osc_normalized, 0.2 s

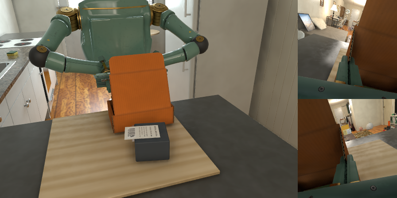R 491 -106 164, 99 -6 -9, -6 -100 -3, 2. L 491 111 165, 99 6 -8, 7 -100 3, 2. Base. Camera 1361 -188 509, -88 24 -42, 28 96 -3

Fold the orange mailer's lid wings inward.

[-0.055, 0.003, -0.078, -0.003, -0.211, 0.001, 1.00, -0.054, -0.001, -0.079, -0.010, -0.207, -0.005, 1.00, 0.000, 0.000, 0.000]
